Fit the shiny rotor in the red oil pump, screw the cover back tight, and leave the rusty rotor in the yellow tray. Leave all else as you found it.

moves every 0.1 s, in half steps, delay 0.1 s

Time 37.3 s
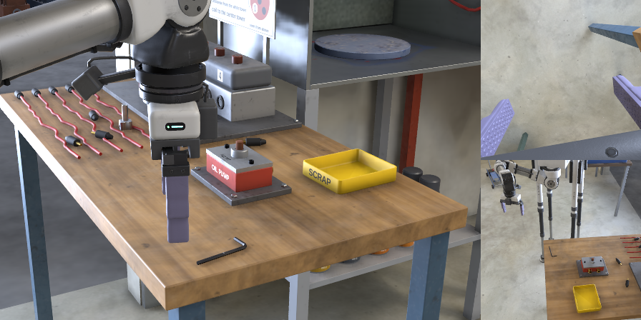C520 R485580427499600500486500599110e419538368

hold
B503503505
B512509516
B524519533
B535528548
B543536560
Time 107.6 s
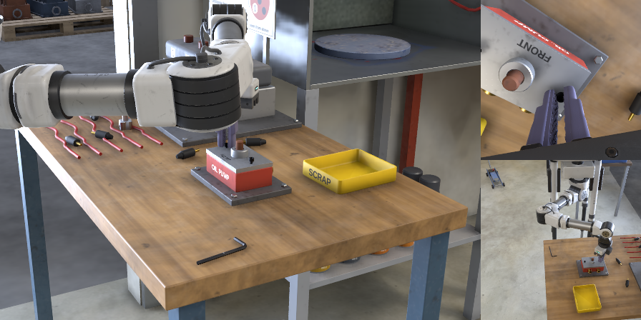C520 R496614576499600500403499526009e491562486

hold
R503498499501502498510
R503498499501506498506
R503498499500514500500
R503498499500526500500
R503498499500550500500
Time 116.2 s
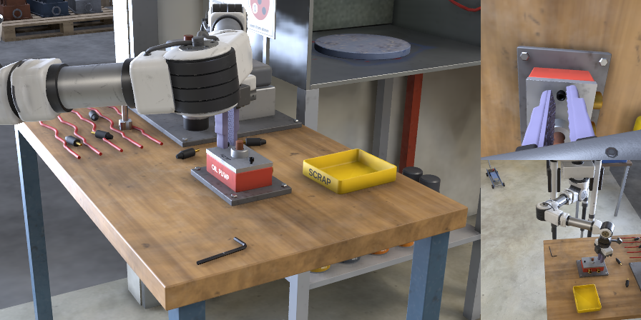C520 R497614576500600500584500555014e490555485

R500500500500626500500e498490499
R500500500502626501500
R500500500502626501500
R500500500500626500500
R500500500499626502500
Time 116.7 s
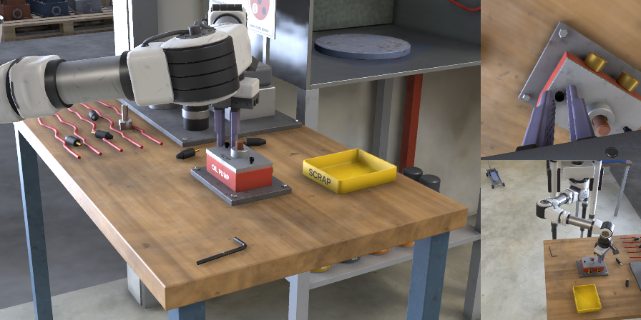C520 R497614576500600500586500449014e489552485

R499500502500626500500
R500500500500626500500
R500500500500624500500
R500500500502626501500e497484503
R500500500502626501500
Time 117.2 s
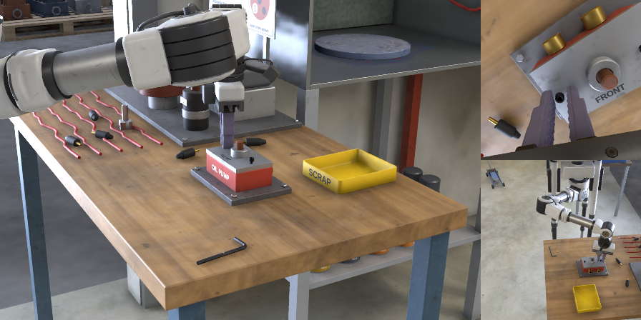C520 R497614576500600500482500402014e488546486

R500502500500626500500
R500500500499626502500
R499500502500626500500
R500500500500618500500
R500500500500576500500
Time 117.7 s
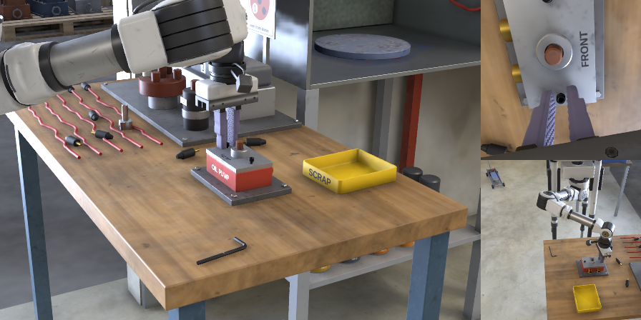C520 R497614576500600500405500468014e487539487

hold
R500500500502506501500
hold
R500500500500500500500
R500500500500498500486
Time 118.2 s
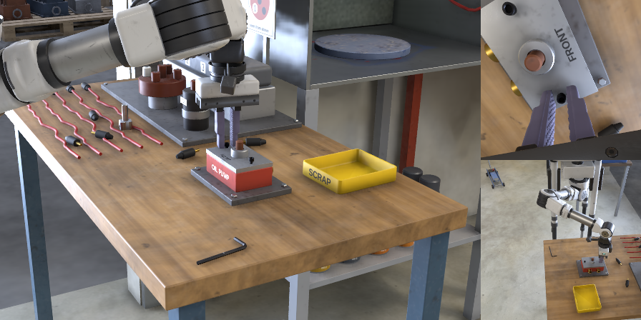C520 R497614576500600500404500473014e486538487

R500500500500496500500
R500500500500494500500
R500500500500488500500
R500500500500476500500
R500500500500452500500
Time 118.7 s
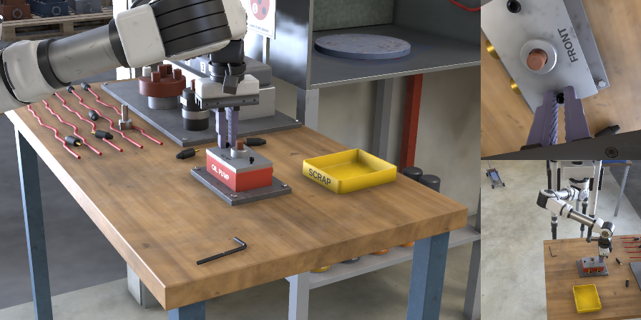C520 R497614576500600500407500464009e486539487

R500500500500424500500e507524499
R500500500500400500500
R500500500500384500500
R500500500499376497500
R498500499499374497500
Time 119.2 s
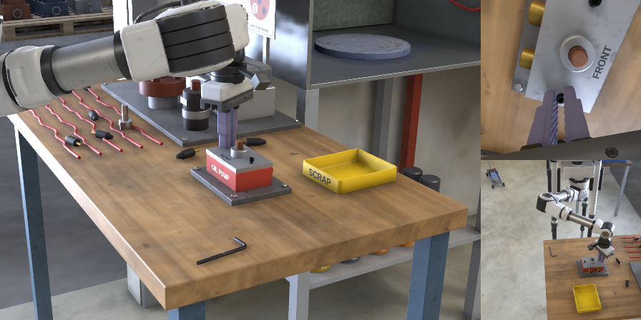C520 R497614576500600500468500405009e488545486

R498500499500374500500
R498500499499374502500
R499500497500374500500
R499500497498374499500
R499500497498374499500
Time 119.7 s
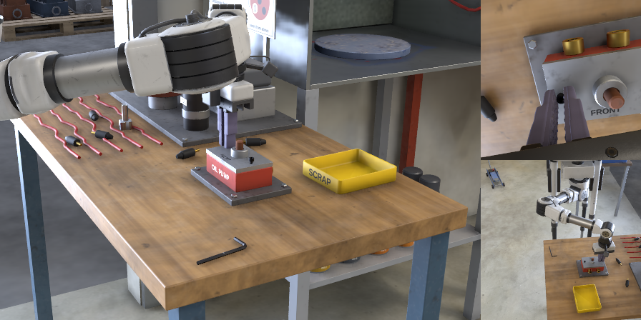C520 R497614576500600500578500437009e489550485

R499498497498374499500e504526500
R500498496498376499500
R502498496498376499500
R502498496498374499500
R502498496498374499500
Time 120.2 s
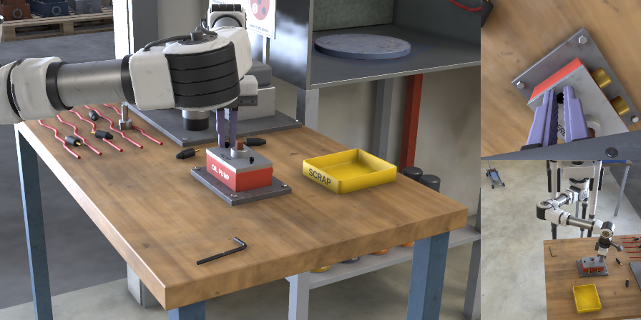C520 R496614576500600500591500542009e490555485

R502498496498374499500
R502498496498374499500
R503498497498374499500
R503498497498376499500
R503498497499376497500
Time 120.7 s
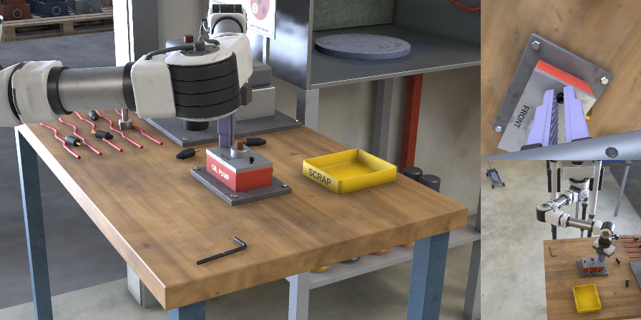C520 R496614576499600500503500600009e491559485

R503498497499374497500
R503498497499374497500
R503498497498374499500
R503498497498374499500
R503498499498384499500
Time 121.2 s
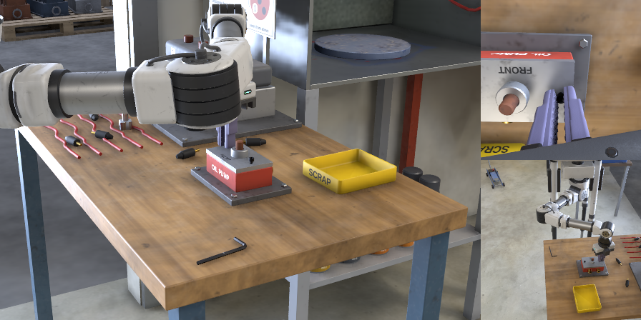C520 R496614576499600500417500556009e491561485

R503498499501424498500
hold
hold
R503498499498500499500
hold
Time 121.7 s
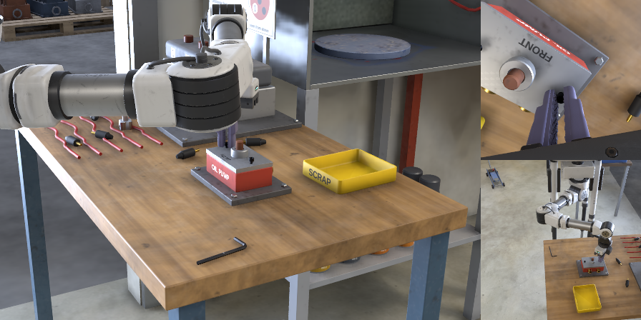C520 R496614576500600500403500525009e491562485

hold
R503498499500504500510
R503498499500508500506
R503498499501514498500e500504500
R503498499501526498500
R500500500500550500500
